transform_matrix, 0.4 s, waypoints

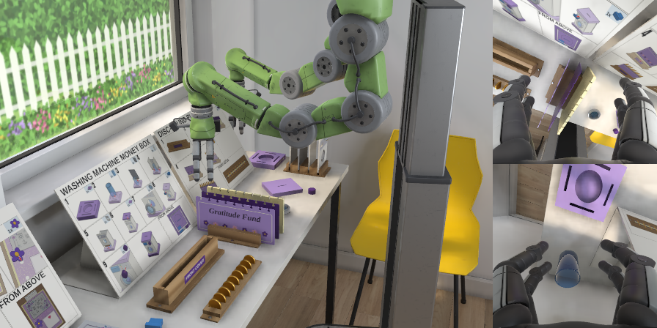R 476 -514 127, -1 4 -100, -6 100 4, 76, tips 18 -46 146, 18 46 147, -18 46 147, -18 -46 147. L 484 60 201, 0 0 -100, 18 -98 0, 126, tips 18 74 147, 18 -74 147, -18 -74 147, -18 74 147. Base. Camera 157 1512 812, 13 -92 -38, -99 -13 -1
right matrix: -0.998 -0.061 -0.007 0.476 -0.061 0.997 0.043 -0.514 0.004 0.044 -0.999 0.127; gripper: 0.076; thumb: 0.018 -0.046 0.146; index: 0.018 0.046 0.147; middle: -0.018 0.046 0.147; ring: -0.018 -0.046 0.147
left matrix: 0.984 0.178 -0.001 0.484 0.178 -0.984 -0.001 0.060 -0.001 0.001 -1.000 0.201; gripper: 0.126; thumb: 0.018 0.074 0.147; index: 0.018 -0.074 0.147; middle: -0.018 -0.074 0.147; ring: -0.018 0.074 0.147
base: 0.000 0.000 0.000

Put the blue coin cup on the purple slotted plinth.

right matrix: -0.998 -0.067 -0.003 0.547 -0.067 0.998 -0.001 -0.526 0.003 0.000 -1.000 0.116; gripper: 0.077; thumb: 0.018 -0.045 0.146; index: 0.018 0.045 0.147; middle: -0.018 0.045 0.147; ring: -0.018 -0.045 0.147
left matrix: 0.984 0.178 -0.002 0.484 0.178 -0.984 -0.001 0.061 -0.002 0.001 -1.000 0.201
